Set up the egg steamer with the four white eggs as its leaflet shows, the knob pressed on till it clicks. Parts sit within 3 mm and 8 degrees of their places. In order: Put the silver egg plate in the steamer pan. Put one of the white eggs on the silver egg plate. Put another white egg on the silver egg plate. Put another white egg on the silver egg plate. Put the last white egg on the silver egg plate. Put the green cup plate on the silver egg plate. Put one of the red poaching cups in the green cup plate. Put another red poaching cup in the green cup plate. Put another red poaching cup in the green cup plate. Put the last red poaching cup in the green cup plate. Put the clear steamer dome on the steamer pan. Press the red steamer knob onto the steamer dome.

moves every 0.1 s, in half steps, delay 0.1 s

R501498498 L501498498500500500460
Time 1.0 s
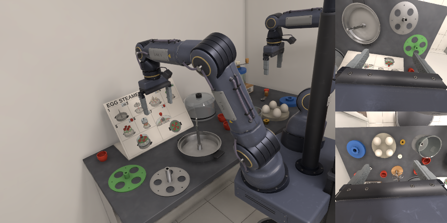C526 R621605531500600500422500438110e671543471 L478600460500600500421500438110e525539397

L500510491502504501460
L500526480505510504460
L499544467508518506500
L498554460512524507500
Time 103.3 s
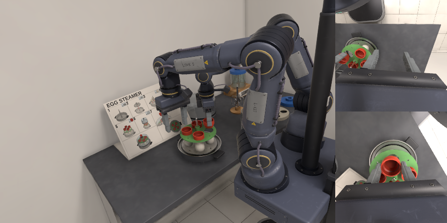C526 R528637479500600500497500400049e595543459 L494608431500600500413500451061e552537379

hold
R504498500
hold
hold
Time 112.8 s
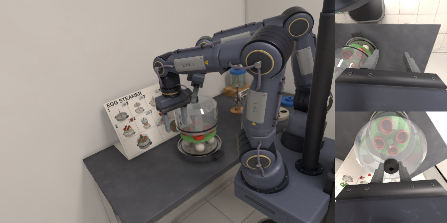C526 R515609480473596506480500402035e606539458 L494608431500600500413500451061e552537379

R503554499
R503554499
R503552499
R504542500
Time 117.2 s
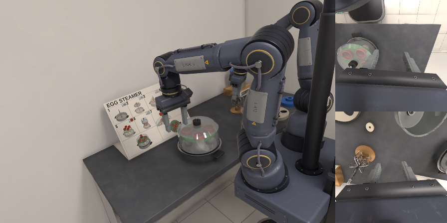C526 R579636539487599509439499421052e626536481 L494608431500600500413500451061e552537379

R581514579498522495500
R581514579495522496500
R581516579495522496500
R581518579498522495500
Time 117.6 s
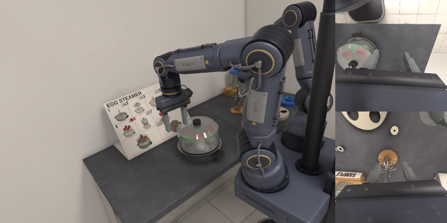C526 R596639556492599508427499432052e622539491 L494608431500600500413500451061e552537379

R580520577497522497500
R580520577497520497500
R579522578497520497500
R577524579497520497500e483546573
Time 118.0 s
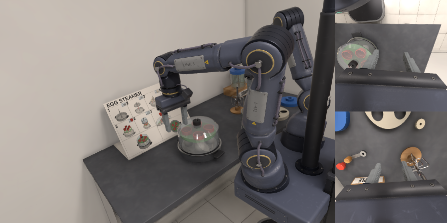C526 R612643573496600506417500444052e619545504 L494608431500600500413500451061e552537379

R578524580497520497500e489552576
R576524577496518498500e499556576
R576524577496516498500
R577528579496516498500
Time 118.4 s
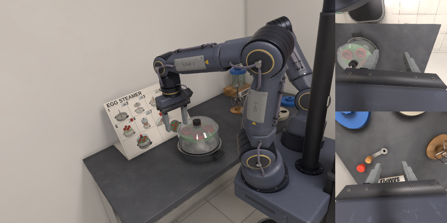C526 R628649590498600503410499456052e618558521 L494608431500600500413500451061e552537379

R572530580499516497500
R565530572499514497500
R556532562498510499500
R542530544500508500500
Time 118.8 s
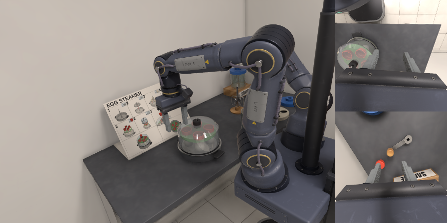C526 R643655606500600500406500465052e625574536 L494608431500600500413500451061e552537379

R526526526
R510514511
R504504502500502500500
hold
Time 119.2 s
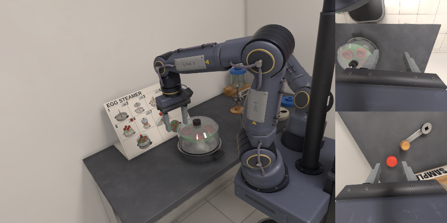C526 R647660612500600500405500468052e627580539 L494608431500600500413500451061e552537379

hold
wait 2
R497496497
hold
hold
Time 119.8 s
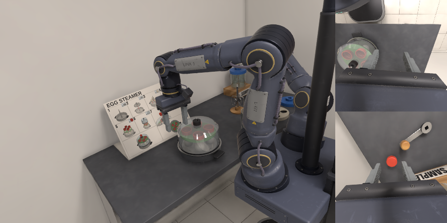C526 R647660611500600499405500469052e627580539 L494608431500600500413500451061e552537379

hold
R498510499
R496524498503500499500
R498534499
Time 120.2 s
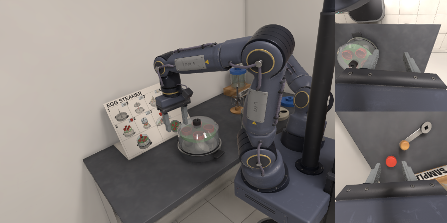C526 R647663612500600500405500469052e627581539 L494608431500600500413500451061e552537379

R498534499500498500460
R501530498500498500460
R501522498500500500460
R501510498502500501460
